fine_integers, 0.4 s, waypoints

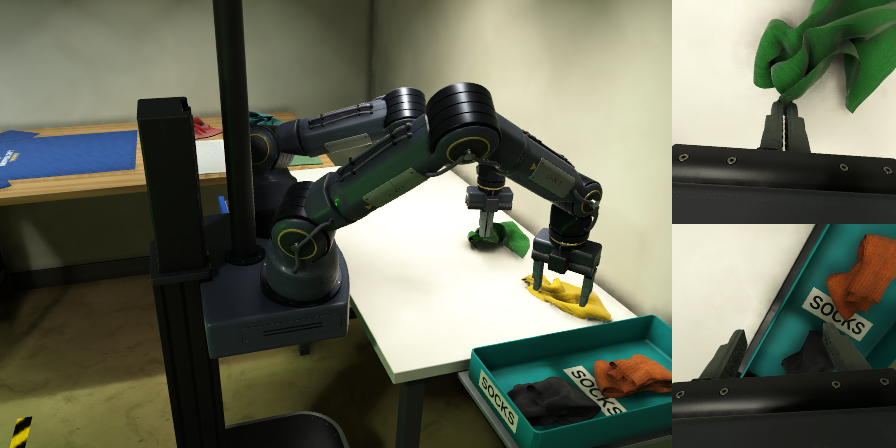R 541 -306 952, 14 10 -98, 57 -82 0, 79. L 615 107 869, 0 0 -100, 95 -31 0, 3. Base. Camera -147 -1109 1568, 25 86 -44, 96 -28 1
54060,-30584,95150,-29384,-9280,-2589,7928,61542,10680,86878,25419,18405,51,252,0,0,0

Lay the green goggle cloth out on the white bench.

54080,-30574,95165,-29400,-9288,-2591,7928,60083,12259,87735,27297,15540,-29,0,3,-20,-3
